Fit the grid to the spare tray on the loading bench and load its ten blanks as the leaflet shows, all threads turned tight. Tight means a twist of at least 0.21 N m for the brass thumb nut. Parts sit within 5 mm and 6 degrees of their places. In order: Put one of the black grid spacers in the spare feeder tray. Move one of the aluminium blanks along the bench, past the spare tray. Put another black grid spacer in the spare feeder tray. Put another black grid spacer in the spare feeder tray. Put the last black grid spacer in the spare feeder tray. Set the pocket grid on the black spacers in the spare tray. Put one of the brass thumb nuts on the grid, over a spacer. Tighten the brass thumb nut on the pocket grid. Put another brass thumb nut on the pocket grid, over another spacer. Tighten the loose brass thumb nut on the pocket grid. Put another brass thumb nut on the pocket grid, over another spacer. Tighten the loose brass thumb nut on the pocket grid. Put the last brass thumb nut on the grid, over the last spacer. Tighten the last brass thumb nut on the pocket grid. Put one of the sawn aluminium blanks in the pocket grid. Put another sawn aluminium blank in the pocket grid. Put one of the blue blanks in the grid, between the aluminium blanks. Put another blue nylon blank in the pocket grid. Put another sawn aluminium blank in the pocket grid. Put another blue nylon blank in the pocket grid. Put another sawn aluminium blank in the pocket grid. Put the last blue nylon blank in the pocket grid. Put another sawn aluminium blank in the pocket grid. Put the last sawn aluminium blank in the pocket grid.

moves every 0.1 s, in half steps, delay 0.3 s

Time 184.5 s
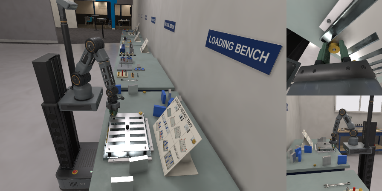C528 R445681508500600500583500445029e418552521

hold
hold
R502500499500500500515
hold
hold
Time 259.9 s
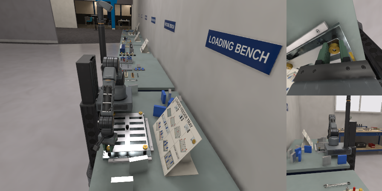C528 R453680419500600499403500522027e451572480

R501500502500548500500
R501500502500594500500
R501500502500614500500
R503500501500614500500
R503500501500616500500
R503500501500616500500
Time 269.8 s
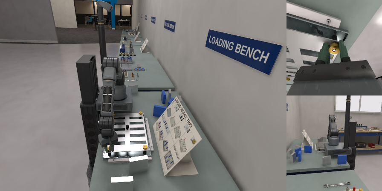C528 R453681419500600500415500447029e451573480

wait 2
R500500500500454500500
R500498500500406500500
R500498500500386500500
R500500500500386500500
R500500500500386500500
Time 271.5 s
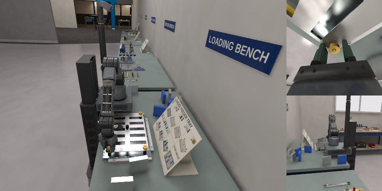C528 R453681419500600499597500476043e451572480

R501500502500384500500
R501500502500386500500
R500500500500386500500
R500500500500384500500
R500500500498384501500
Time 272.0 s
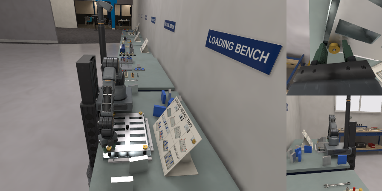C528 R453681419501600500576500565043e451572480

R500498500498386501500
R500498500500386500500
R500500500500384500500
R500500500500384500500
R500500500500384500500
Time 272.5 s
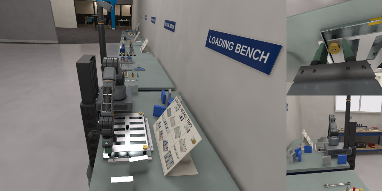C528 R453681419500600499481501598043e451572480

R500500500500394500460
R500500500500434500460
R500500500500476500460
hold
R500500500500500500460
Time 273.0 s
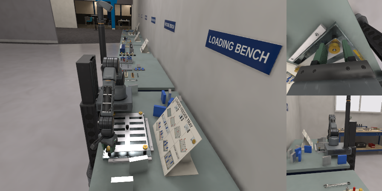C528 R453681419500600500406500533043e451573480

hold
hold
hold
hold
hold
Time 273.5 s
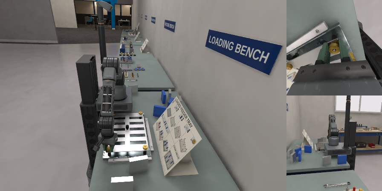C528 R453681419500600500403500523027e451573480

R500500500500548500500
R500500500500598500500
R500500500500618500500
R500500500500618500500
R500500500500620500500
R500500500500618500500
R500500500500618500500
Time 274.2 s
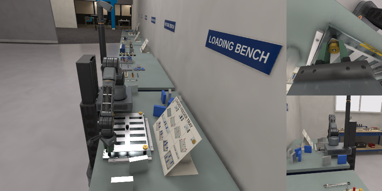C528 R453681419500600500438500578027e451573480

R500500500500620500500
R500500500500620500500
R502500499500620500500
R502498499500620500500
R500498500500620500500
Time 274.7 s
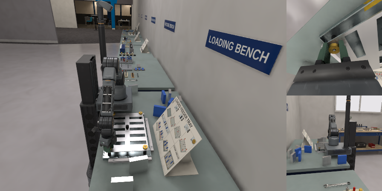C528 R453681419501600500541500591027e451572480

R500498500502618499500
R500498500502618499500
R500498500500618500500
R500498500500618500500
R500498500500620500500
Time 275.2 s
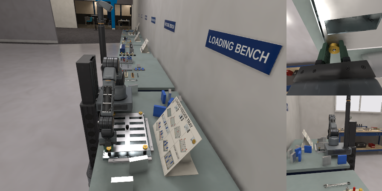C528 R453681419500600500600500505027e451572480

R500498500500620500500
R500498500500620500500
R500498500500620500500
R500498500500620500500
R500498500500618500500
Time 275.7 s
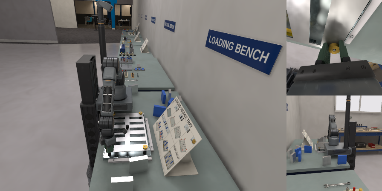C528 R453681419500600500551500414027e451572480

R500498500500620500500
R500498500500612500500
R500498500500574500500
R500498500500530500500
hold
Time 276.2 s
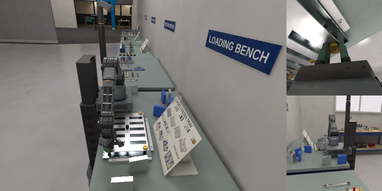C528 R453681419500600500448500414028e451573480

hold
R500500500500502500514
hold
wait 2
R500500500500500500500
hold
